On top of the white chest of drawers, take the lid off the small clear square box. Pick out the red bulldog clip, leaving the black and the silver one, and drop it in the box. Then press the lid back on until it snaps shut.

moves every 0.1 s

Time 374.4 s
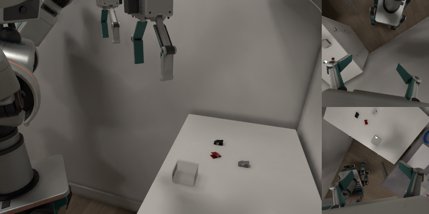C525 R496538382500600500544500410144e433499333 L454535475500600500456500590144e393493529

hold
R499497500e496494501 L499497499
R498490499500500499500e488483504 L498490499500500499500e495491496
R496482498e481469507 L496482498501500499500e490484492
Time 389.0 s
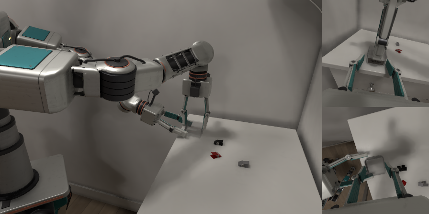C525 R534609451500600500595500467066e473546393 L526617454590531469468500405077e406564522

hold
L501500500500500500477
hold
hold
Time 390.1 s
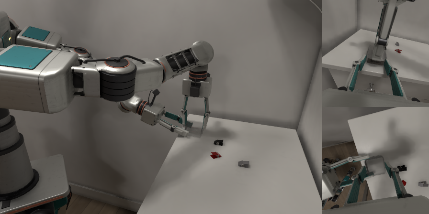C525 R534609451500600500595500468066e473546393 L526617453590531469467500406063e406564521

R500485500
R500480499
R499485500
hold
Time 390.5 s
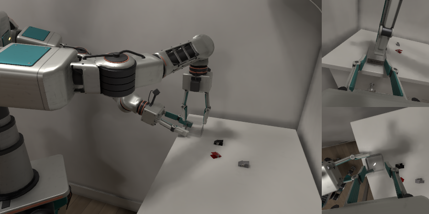C525 R534604451500600500595500467066e473544392 L526617454590531469468500405063e406564521

R500497500
hold
hold
hold
R495500483
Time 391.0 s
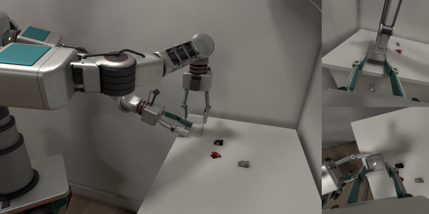C525 R534603451500600500595500467066e473543393 L526617454590531469468500405063e406564521

R490500465
R486501446
R483504439 L500500499
R484515446
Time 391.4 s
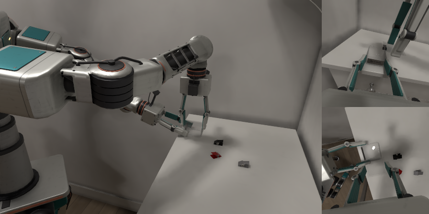C525 R531603437501600500595499468066e473545375 L526617454590531469468500405063e406564521

R488526459
R492533474
R496535486 L500500500
R498529493
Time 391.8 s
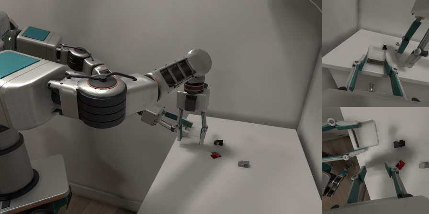C525 R527613426500600500595500467066e471550364 L526617454590531469468500405063e406564521

R499522497
R500513499
hold
hold
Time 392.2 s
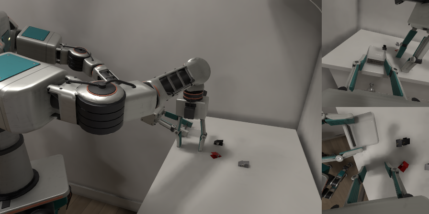C525 R527617425500600500595500467066e470553364 L526617454590531469468500405063e406564521

hold
hold
hold
R501501500
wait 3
R500500500
hold
hold
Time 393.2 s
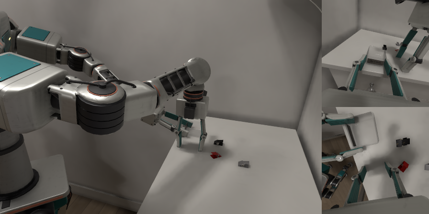C525 R527617425500600500595500467066e470553363 L526617454590531469468500405063e406564521

hold
R500500500500500500517
hold
hold
hold
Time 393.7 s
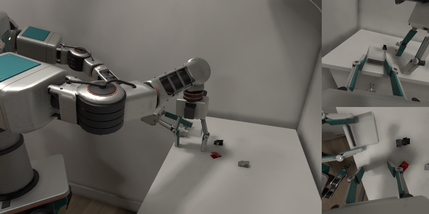C525 R527617425500600500595500467083e470553363 L526617454590531469468500405063e406564521

R500497500
R501486500
R503474498500501500494
R508469496500507500500
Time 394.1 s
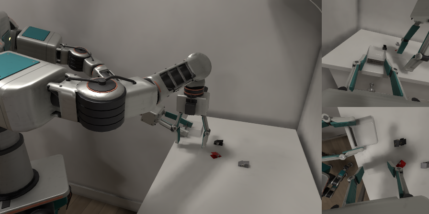C525 R528612425500600500594500467081e470551363 L526617454590531469468500405063e406564521

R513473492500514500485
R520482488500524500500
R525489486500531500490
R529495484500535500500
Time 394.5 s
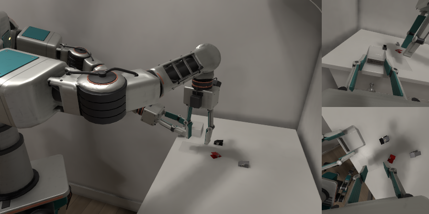C525 R533607422500600500585500447058e471547365 L526617454590531469468500405063e406564521

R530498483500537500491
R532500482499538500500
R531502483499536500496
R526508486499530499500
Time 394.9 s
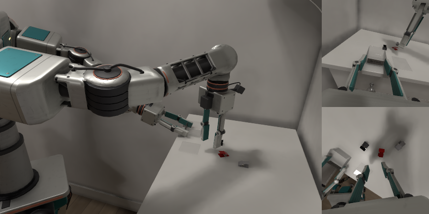C525 R544606416499600500552501415044e473546372 L526617454590531469468500405063e406564521

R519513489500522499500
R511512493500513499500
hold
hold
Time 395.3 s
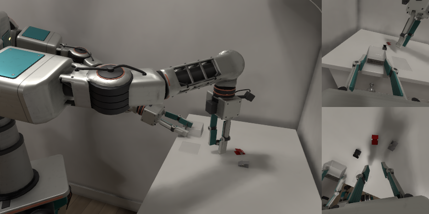C525 R548610414499600500538500408044e473547376 L526617454590531469468500405063e406564521

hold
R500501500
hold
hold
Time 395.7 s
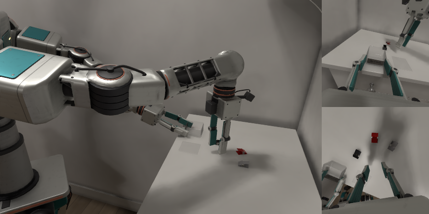C525 R548610414500600500538500408044e473547376 L526617454590531469468500405063e406564521

R516500504501505493497
R532501507503510487492
R547501510505515481500
R553502510506517478495
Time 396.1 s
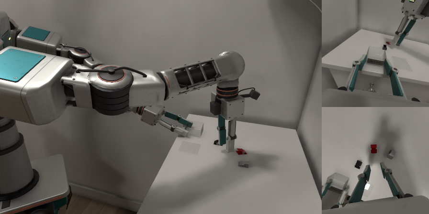C525 R558610416513599502528499404034e473548378 L526617454590531469468500405063e406564521

R549505510506516479500
R542509509505513482500e497522515
R529514506503509487500e496525514
R516518503502505492482e496524511
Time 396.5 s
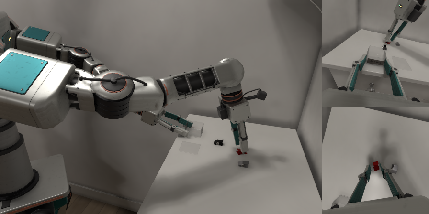C525 R571613419531595504514500401029e472553383 L526617454590531469468500405063e406564521

R507516499e497517504
R502510499500501498500e498509501
hold
hold
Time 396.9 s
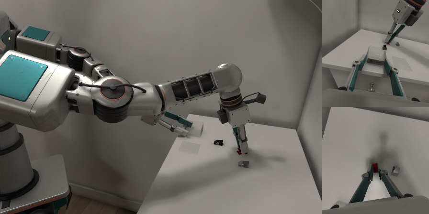C525 R572615418534594504513500401016e471557384 L526617454590531469468500405063e406564521

hold
hold
R500501500
R500498500500500500521
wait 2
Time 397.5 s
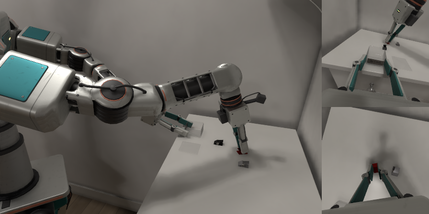C525 R572615419534594504513500401021e471557384 L526617454590531469468500405063e406564521

R500498500
hold
hold
hold
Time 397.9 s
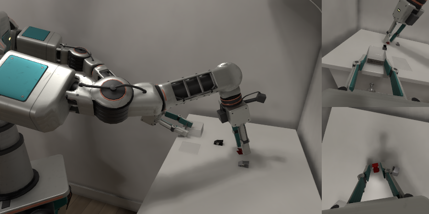C525 R572615418534594504513500401037e472557384 L526617454590531469468500405063e406564521

hold
R501503500
R502506501500499500500
R502506501
Re502495502
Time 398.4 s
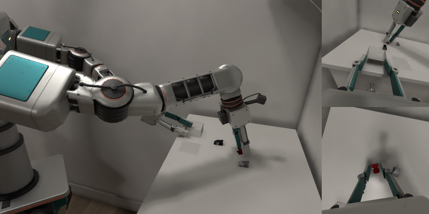C525 R572616419534594504513500401037e472557385 L526617454590531469468500405063e406564521

hold
hold
R500501500
R500501500500500500478
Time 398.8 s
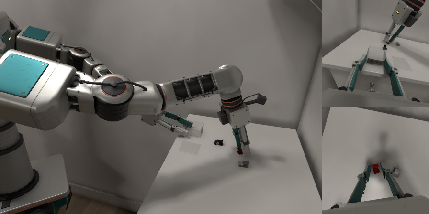C525 R572616419534594504513500401037e472556385 L526617454590531469468500405063e406564521

hold
hold
hold
hold
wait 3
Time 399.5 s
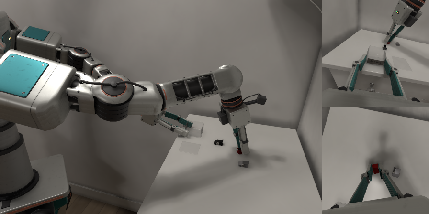C525 R572616419534594504513500401021e472556385 L526617454590531469468500405063e406564521

R500484500499495502500
R498469501497488503500e506474502
R491459509495479506500e505464504
R479462518494471508500
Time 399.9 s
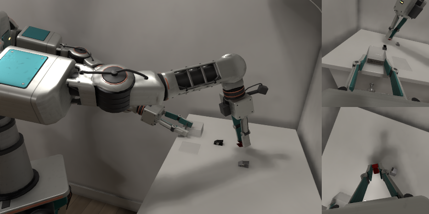C525 R571607420530595506528497404021e473550385 L526617454590531469468500405063e406564521

R466474531493466510500
R455485541492463510500
R448493547492462511500
R445497549492462511500
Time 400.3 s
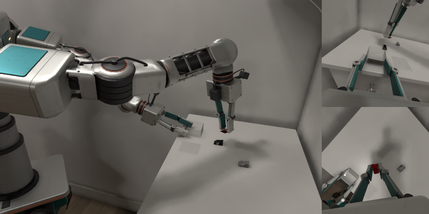C525 R557602433517598506564494424021e474545385 L526617454590531469468500405063e406564521

R445498550492462511500
R446498550492463511500
R451503545493466510500
R458509538494471509500
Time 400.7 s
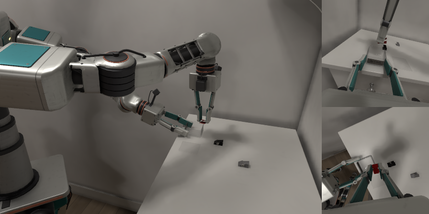C525 R540602448504600502590497456021e474543391 L526617454590531469468500405063e406564521

R472518525496481506500
R485526513
R494530505
R499529501
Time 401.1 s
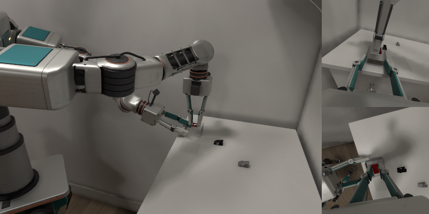C525 R535609453500600499595500467021e473545396 L526617454590531469468500405063e406564521

R500521500
hold
R500504500
hold
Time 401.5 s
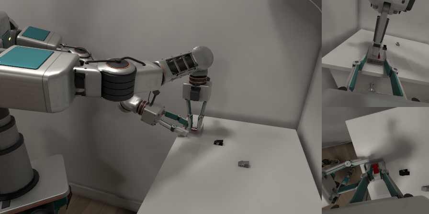C525 R535614453500600500595500467021e473548396 L526617454590531469468500405063e406564521

hold
R500500500500500500510
R500500500500500500506
hold
hold
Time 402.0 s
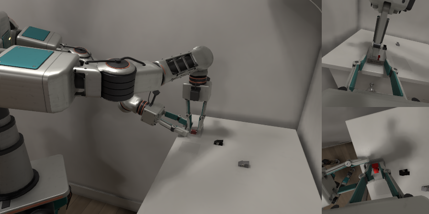C525 R535614453500600500594500467030e473548396 L526617454590531469468500405063e406564521

hold
hold
R500498500
R500488500
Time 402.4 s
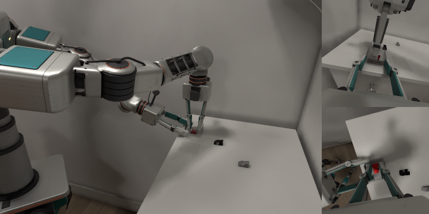C525 R535614453500600500595500467028e473548396 L526617454590531469468500405063e406564521

R500476499500500500516
R498468491
R495468480500500500532
R489478462
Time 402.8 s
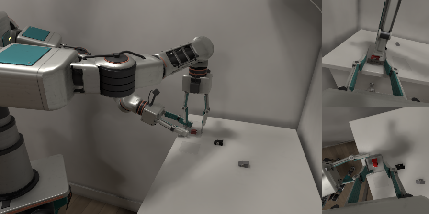C525 R534606451501600500595499467060e473544392 L526617454590531469468500405063e406564521

R485490448500500500516
R483503441 L500500499
R484511444500500501512
R487520456
